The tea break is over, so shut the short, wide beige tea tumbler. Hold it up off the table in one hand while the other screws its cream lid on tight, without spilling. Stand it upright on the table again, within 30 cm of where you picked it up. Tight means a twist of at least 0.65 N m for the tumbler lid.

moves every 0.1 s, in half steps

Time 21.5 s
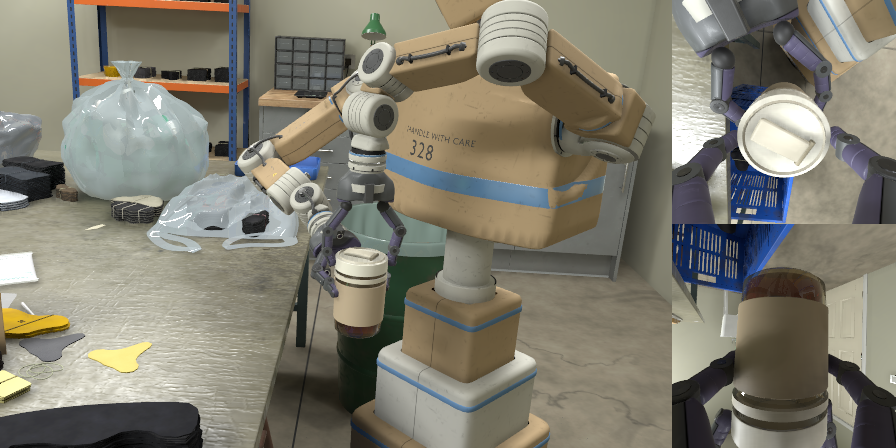C517 R516606515538535414591500541075t500452646i500543647e465580626 L516593514500600500599500511082t500549646i500451647e562504490

hold
hold
hold
L504498501500520500500t500482499i500528497
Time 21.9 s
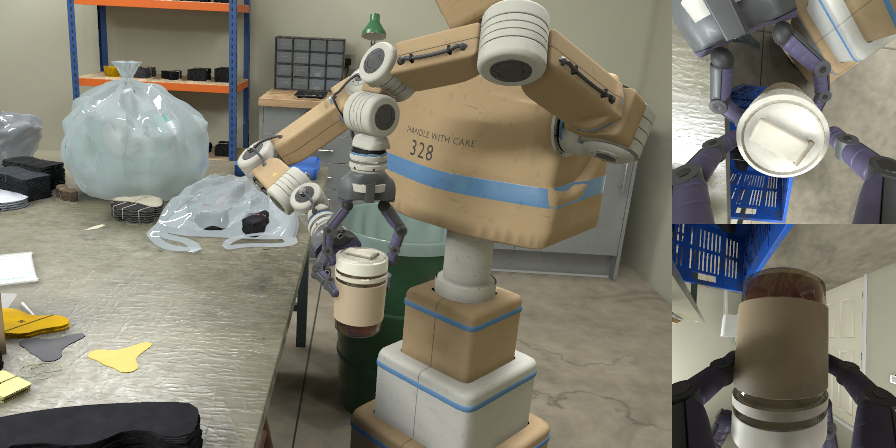C517 R516606515538535414591500541075t500452646i500543647e465580626 L516593514500600500600500510082t500549646i500450646e562504490

L504498501500542500500t500472496i500542492
L504498501500566500500t500469495i500546490
L504498501500580500500t500468495i500547489e504482513
L504498501500596500500
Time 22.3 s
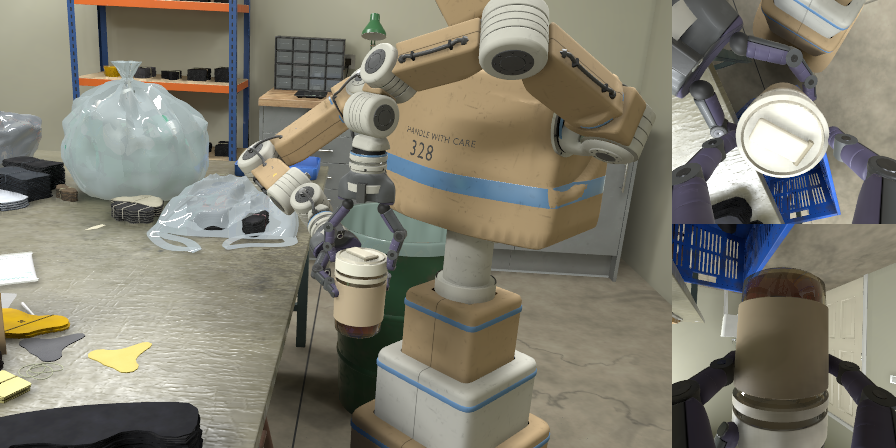C517 R516606515538535414591500541074t500452646i500543647e465580626 L516593514500600500595500469081t500548646i500451646e563502492

L504496501500608500500
L504496501500616500500
L504498501500618500500e506480517
L504498501502616500500
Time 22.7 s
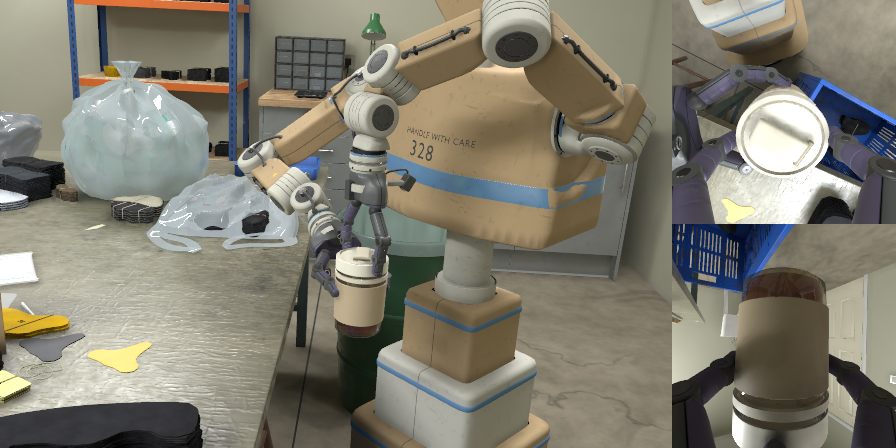C517 R516606515538535414591500541074t500453646i500544647e465580626 L516593513500600500536500407081t500548646i500451646e564498495

L504498501502614500500
L504498501500616500500e503480521
L504498501500616500500
L506498501500618500500e501492510
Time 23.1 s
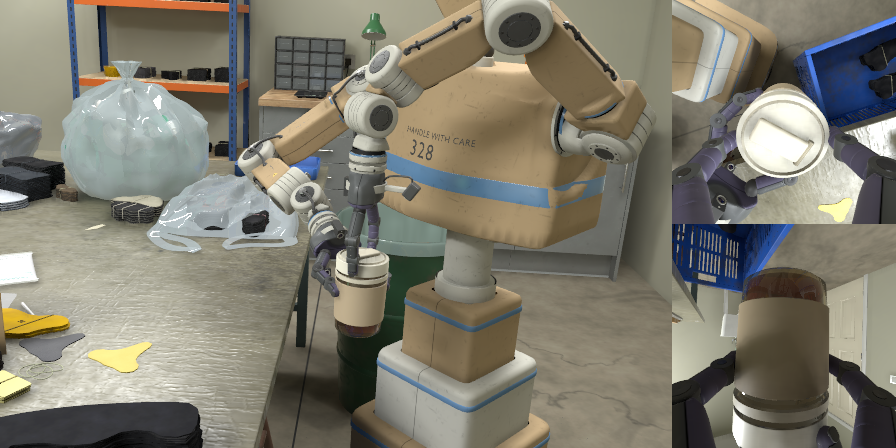C517 R516606515538535414591500541074t500453646i500544647e465580626 L516593513500600500456500410081t500548646i500451646e564494499

L506498501500614500500e498504498
L504498501500614500500e499506494
L504498501500616500500
L504498501500616500500e498504498
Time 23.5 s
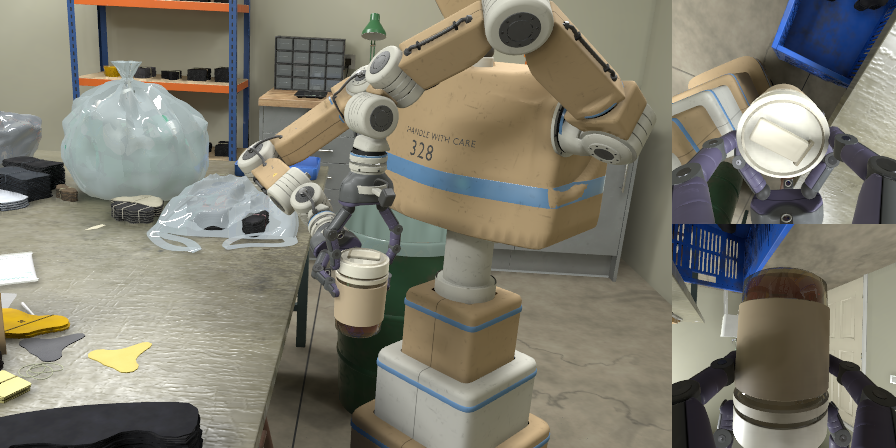C517 R516606515538535414591500541074t500453646i500544647e465580626 L516593513500600500404500471081t500548646i500451647e564494499

L504498501500616500500
L504498501500614500500e498504498
L506498499500614500500e497506495
L506498499500598500500
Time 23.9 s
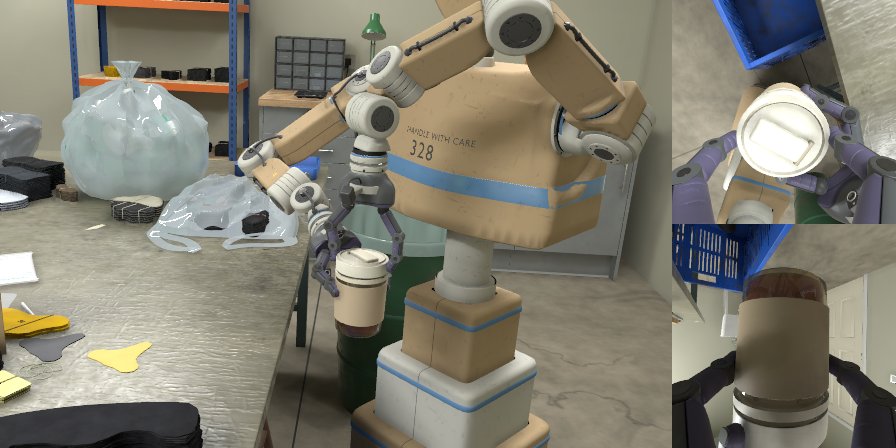C517 R516606515538535414591500541074t500453646i500544647e465580626 L516593514499600500412499548081t500548646i500451646e564494499

L504498499500578500500
L504498499500558498500e498504502
L504498499498546498500
L504498499498540500500e496506497
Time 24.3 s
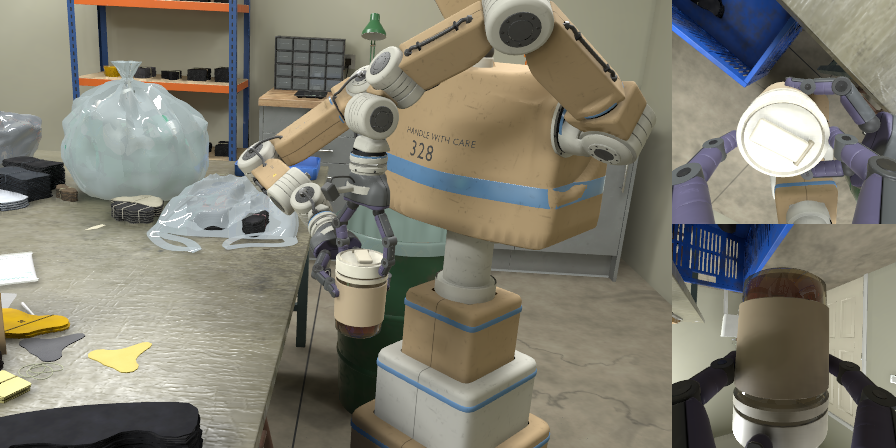C517 R516606515538535414591500541074t500453646i500544647e465580626 L516594514500600500436500577081t500548646i500451646e564494499

L504496499500538500500
L504498499500538500500
L504498499500538500500e496506497
L504498499498538500500
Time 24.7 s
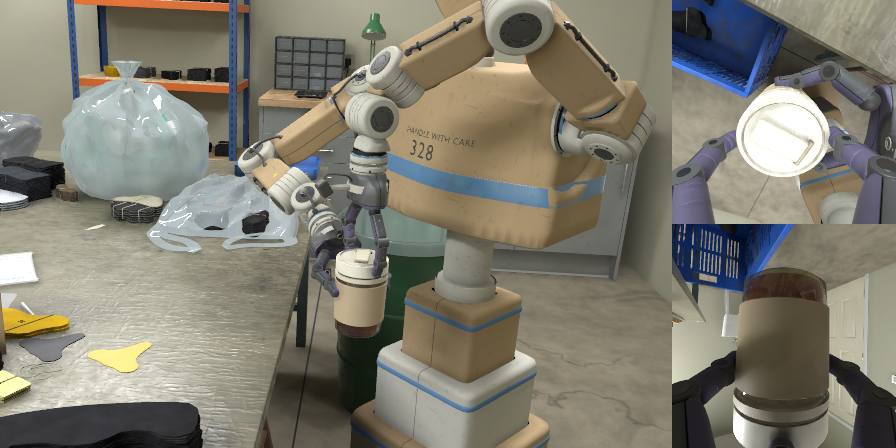C517 R516606515538535414592500540074t500453646i500544647e465580626 L516593514500600501462499592081t500548646i500451646e564494499

L504498499498540500500
Ri500452484 L504498499500542500500
L504498499500540500500e498504500
L502498500500532500500
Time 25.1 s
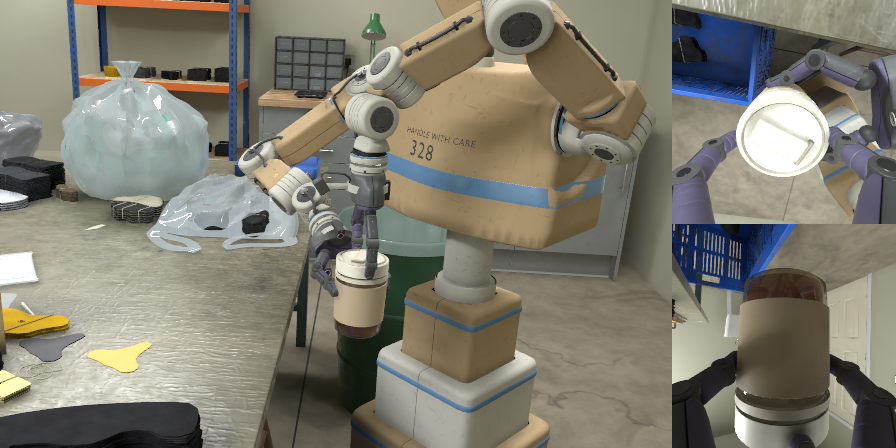C517 R515606515536535413592500539074t500454645i500544647e466581626 L516594514500600501486499599081t500548646i500451646e565494499

L502498500498524500500e496506497
R502496500500500500500 L504498501500496500500e498502500
L504498501
R504496499500494500500
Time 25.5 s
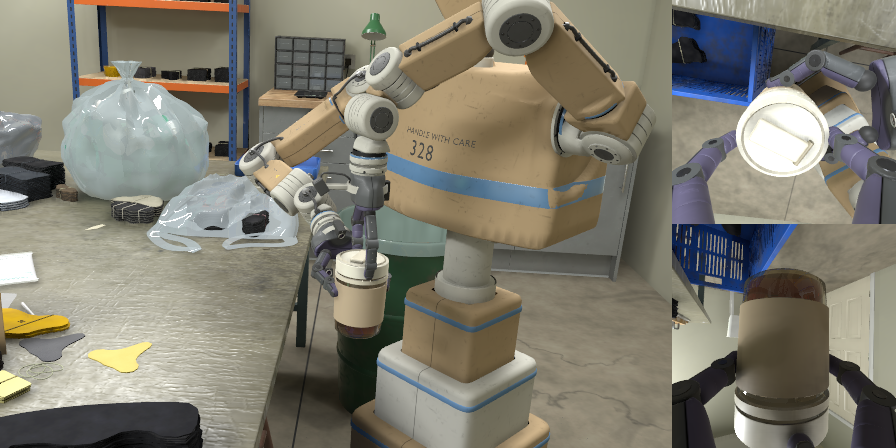C517 R515606515535535413593500538074t500454646i500544647e466581626 L516594514501600501485499599081t500548646i500451646e564494499

Ri500454485
R502496500
Lt500479498i500532496
L504496501t500495500i500508500
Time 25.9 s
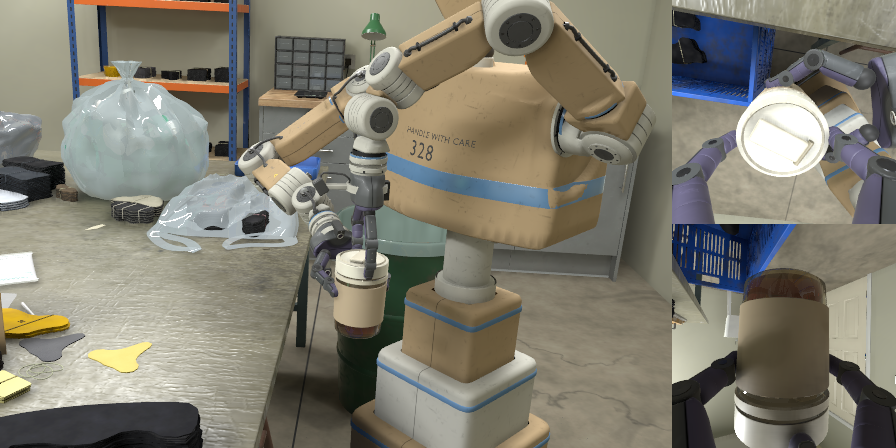C517 R515606515536535414592500539074t500454646i500544647e466581626 L516594513501600501485499599081t500548646i500450646e564494499

L504494501t500501500i500499500
Lt500503500i500497500
L504494501t500507500i500494500
L502492500t500518499i500485500
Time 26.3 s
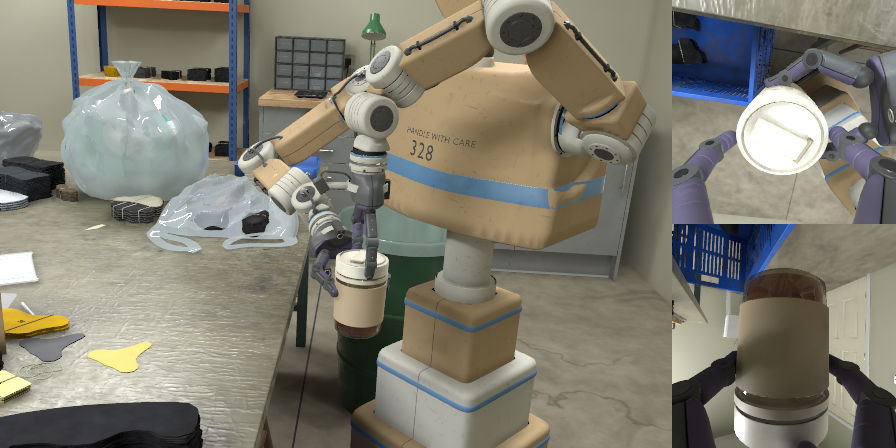C517 R515606515537535414592500539074t500454646i500544647e466581626 L516593514501600501486499599093t500555646i500445647e565494499

L502488498t500512500i500489500
L504472499i500495500
R500496502500502500500 L504452501t500499500
R489496508500504500500 L504432501
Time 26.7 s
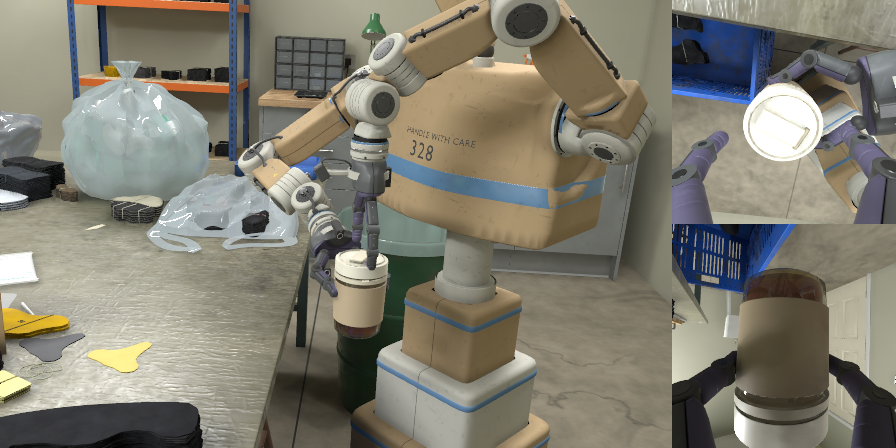C517 R515606515537535414592500539074t500454646i500544647e465581626 L516588513500600501486499599111t500564646i500437647e567491500

R475498519500508500500 L502422500
R460498526500510502500 L502428500
R446500535500512502500 L502448500
R431500542500516500500 L504472501
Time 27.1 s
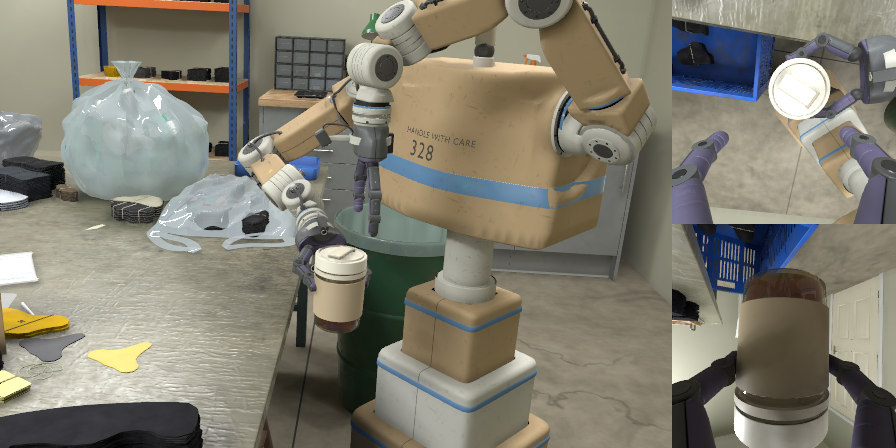C517 R505607521529535411595500532074t500454646i500544647e464579634 L516574514500600501486499599110t500563646i500437647e572485502

R420502549500518500500
R411504554500520500500
R405502557498522500500
R405502557498522500500
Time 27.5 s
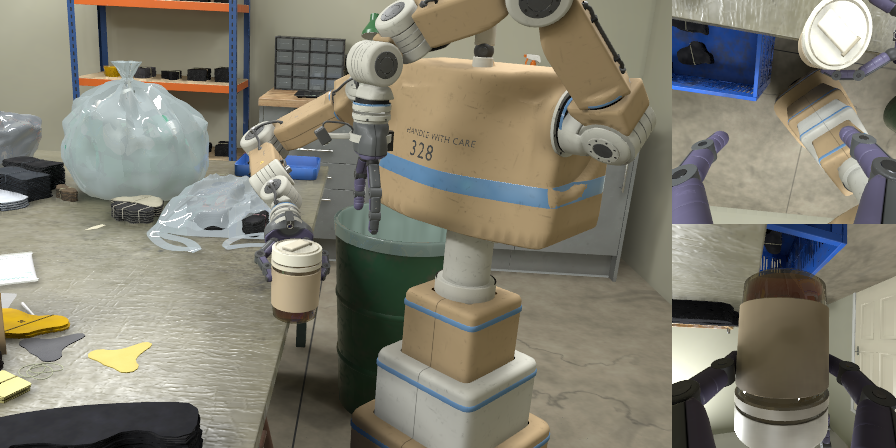C517 R485608532516534408598500517074t500454646i500544647e464573649 L516574514501600501486499599110t500563646i500437647e572484503

R402502558500522502500
R405502557500522500500
R405502557500522500500
R407504557500520500500
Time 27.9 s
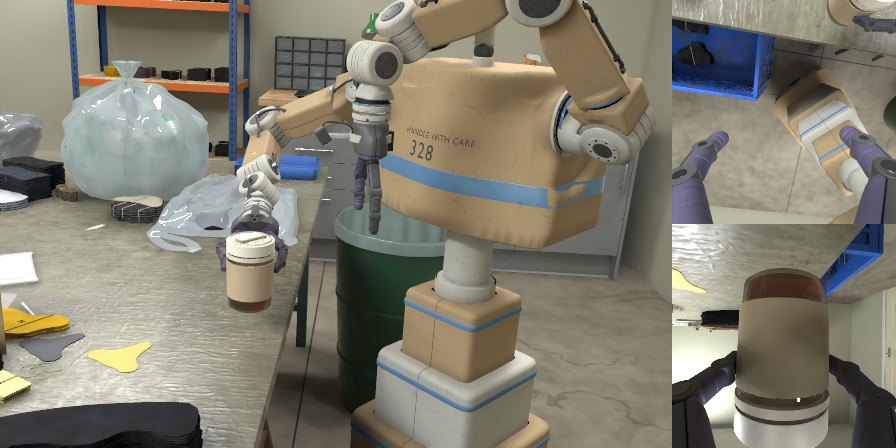C517 R467609542504535406600500504074t500454646i500544647e465566661 L516574514501600501486499599110t500563646i500437647e572484503

R409506555500520502500e504468531
R411512554500518500500
R414516550500516500500
R425520545500512500500
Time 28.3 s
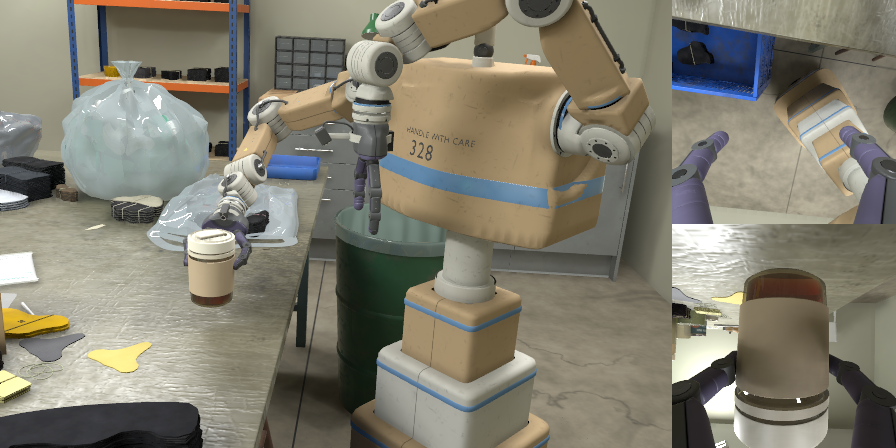C517 R445613554491535407600500491074t500454646i500544647e466561667 L516574514501600501486499599110t500563646i500437647e572484503

R436520539500512502500
R451520531
R462522525500506500500
R475518517
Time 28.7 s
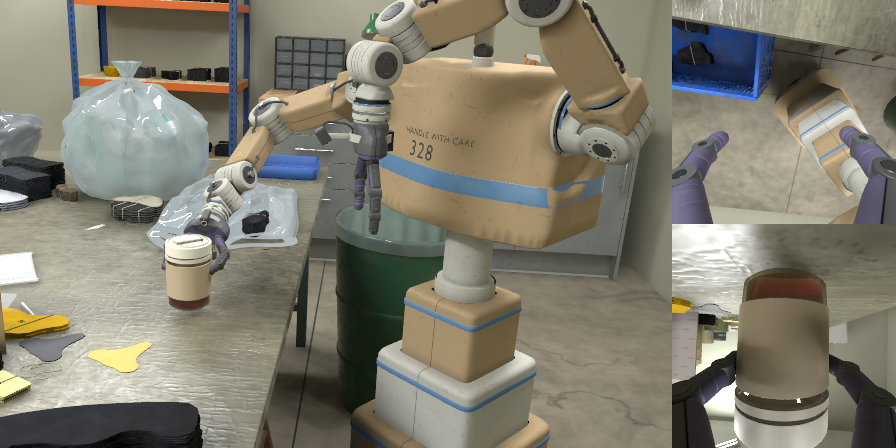C517 R435618560487534407599499486074t500454646i500544647e467561667 L516574514501600501486499599110t500563646i500437647e572484503

R484514510
R493510505502502502500
R500506502
R502502500
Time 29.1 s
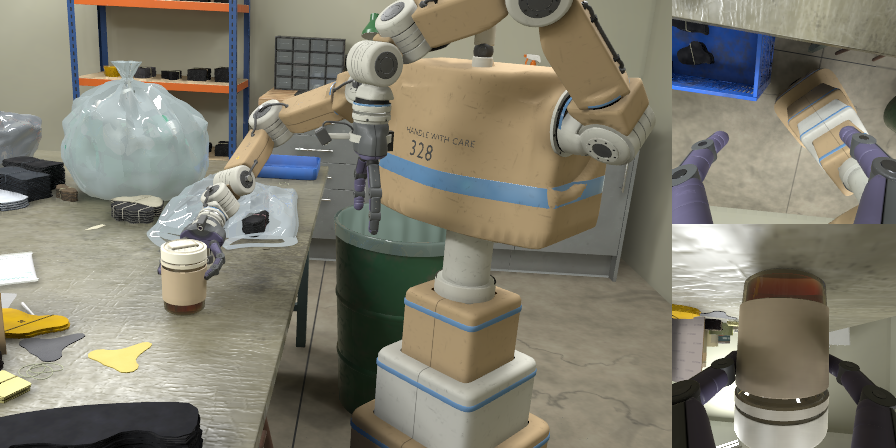C517 R433621561486535407599500485074t500454646i500544647e467563667 L516574514501600501486499599110t500563646i500437647e572484503

R502500498
hold
R504498501
hold
